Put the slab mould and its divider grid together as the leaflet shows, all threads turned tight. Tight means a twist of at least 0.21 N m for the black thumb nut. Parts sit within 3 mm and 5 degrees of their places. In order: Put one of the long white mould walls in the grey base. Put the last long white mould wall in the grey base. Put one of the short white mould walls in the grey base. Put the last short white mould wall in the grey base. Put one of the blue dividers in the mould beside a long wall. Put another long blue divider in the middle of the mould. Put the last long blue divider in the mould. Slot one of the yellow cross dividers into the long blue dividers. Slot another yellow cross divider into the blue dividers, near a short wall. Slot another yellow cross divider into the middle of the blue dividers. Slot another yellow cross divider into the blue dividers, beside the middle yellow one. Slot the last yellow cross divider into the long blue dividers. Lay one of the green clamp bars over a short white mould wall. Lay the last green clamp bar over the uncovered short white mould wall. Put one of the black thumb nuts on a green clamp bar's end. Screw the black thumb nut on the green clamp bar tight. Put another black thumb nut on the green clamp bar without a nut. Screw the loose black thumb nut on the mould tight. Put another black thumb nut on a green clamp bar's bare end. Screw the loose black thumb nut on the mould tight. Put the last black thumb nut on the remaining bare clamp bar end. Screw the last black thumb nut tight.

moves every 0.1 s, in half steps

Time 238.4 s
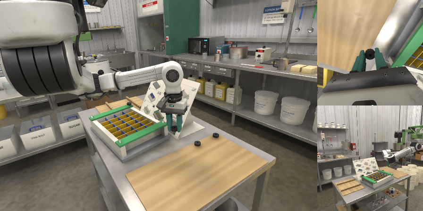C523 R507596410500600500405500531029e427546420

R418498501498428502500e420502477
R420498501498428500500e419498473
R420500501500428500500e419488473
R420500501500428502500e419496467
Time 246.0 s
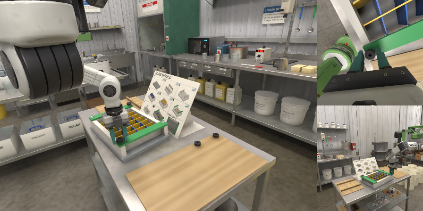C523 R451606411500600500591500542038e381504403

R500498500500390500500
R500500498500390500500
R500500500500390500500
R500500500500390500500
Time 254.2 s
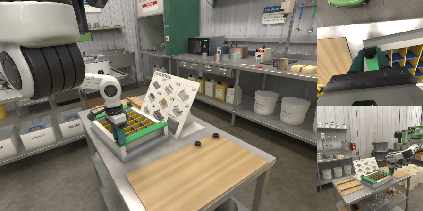C523 R451606411500600500430500572037e374521395

R500500498500390500500
R500500500500390500500
R500500500500390500500
R500498500500390500500
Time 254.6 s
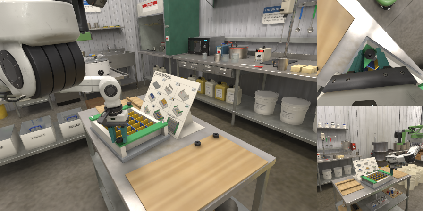C523 R450606411500600500400500499037e372531390

R500500500500392500500e500544480
R500500500500392500500
R500500500500390500500
R500500498500390500500
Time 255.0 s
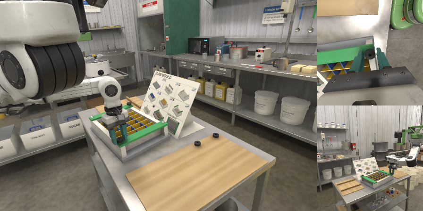C523 R451606411501600500431500428037e372541385

R500500500500390502500e508550477
R500500500500414500500
R500500500500458500500
hold
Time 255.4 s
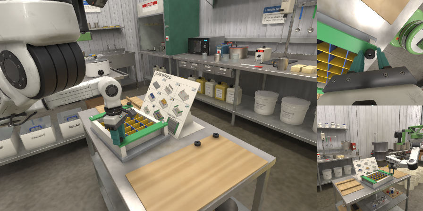C523 R450606411500600500473500404037e373550381

hold
R502500500500500500462
hold
R500498500
hold
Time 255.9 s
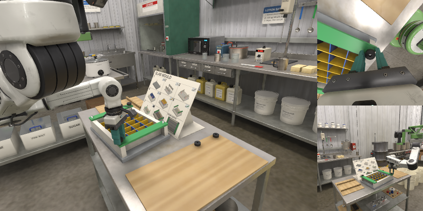C523 R451606411500600500473500404028e373550381

hold
hold
R500500498500524500500
R500500498500566500500
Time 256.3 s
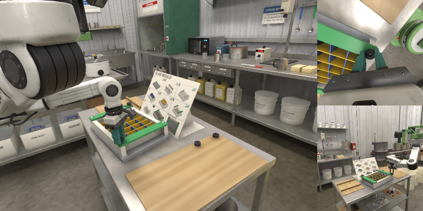C523 R451606411500600500468500405027e373549381

R500500500500598500500e492448527
R500500500500610500500
R500500500500610500500
R500500500500610500500e496446526
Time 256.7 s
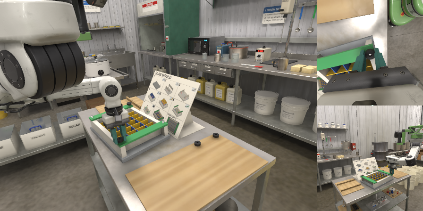C523 R451606411500600500412500453027e372538387

R500500500500610500500
R500500500500610500500
R500500500500610500500
R500500500500610500500e504448524
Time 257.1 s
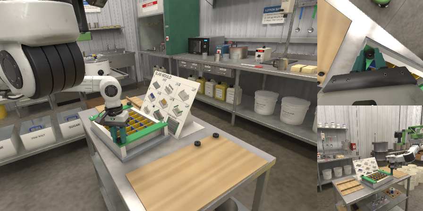C523 R451606411500600500405500531027e373528392

R500500500500610500500
R500500498500610500500
R500500498500610500500
R500500498500610500500
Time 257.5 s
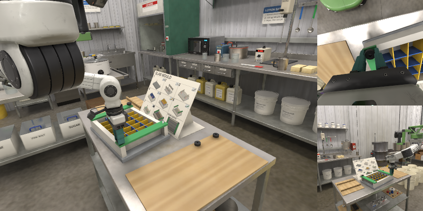C523 R451606411500600500457500590027e375518397

R500500500500610500500
R500500500500610500500e516460519
R500500500500610500500
R500500498500610500500
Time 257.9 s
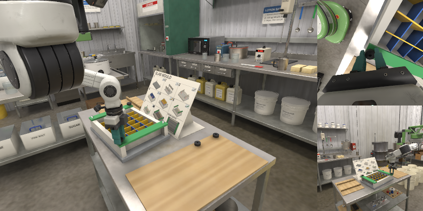C523 R451606411500600500535500594027e378510400

R500500498500610500500
R500500498500610500500
R500500498500610500500e519460516
R500500498500610500500
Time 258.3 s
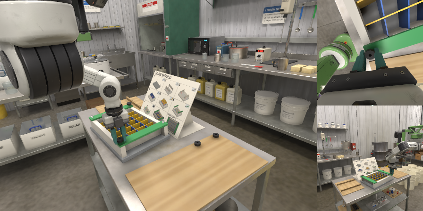C523 R451606411500600500592500539027e382503404

R500500498500610500500
R500500498500610500500
R500500498500610500500
R500500498500610500500
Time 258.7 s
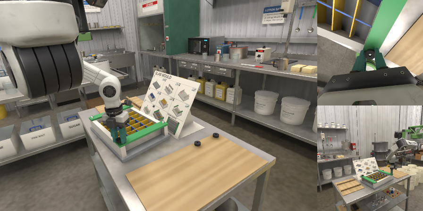C523 R451606411500600500592500461027e386496407

R500500498500586500500
R500500498500544500500
hold
hold
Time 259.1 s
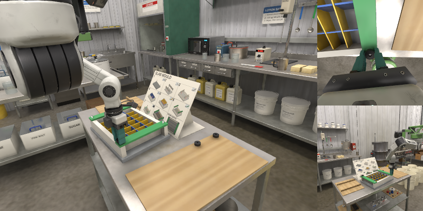C523 R451606411500600500570500428027e388494408

hold
R500500498500498500510
hold
hold
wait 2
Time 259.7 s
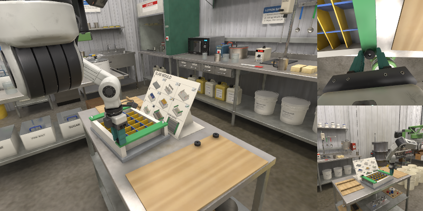C523 R451606410500600500570500429037e388494408

R500498502
R500498502500476500500
R498498500500432500500
R500500498500402500500e483522491
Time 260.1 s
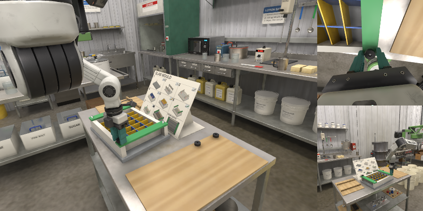C523 R451606411500600500584500446037e386495407

R500500500500392500500
R500500500500390500500
R500500500500390500500
R500500500500390500500e483530487
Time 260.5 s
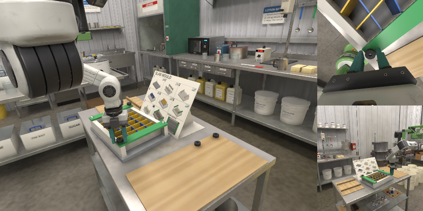C523 R451606411500600500597500522037e382502404

R500500500500390500500
R500500500500390500500
R500500500500390500500
R500500500500390500500e485530487
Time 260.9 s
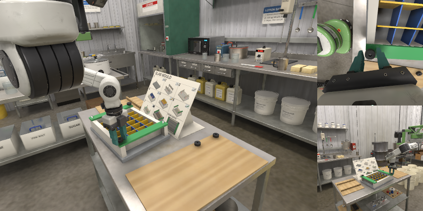C523 R451606411500600500551500586037e378509401

R500498500500390500500
R500500498500392500500
R500500500500390500500
R500500500498390500500
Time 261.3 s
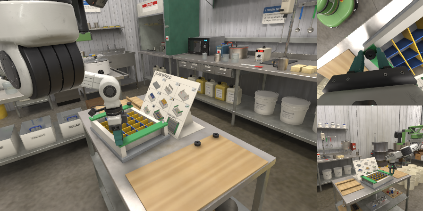C523 R450606411500600500484500599037e375517397

R500500500498390500500e493536485
R500500500500390502500
R500500500500390502500
R500500500500390500500
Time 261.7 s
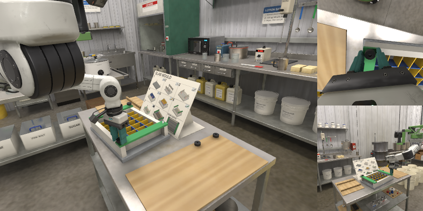C523 R451606411500600500412500548037e373525393

R500498500500390500500
R500498500500392500500
R500500498500392500500e498544478
R500500498500390500500
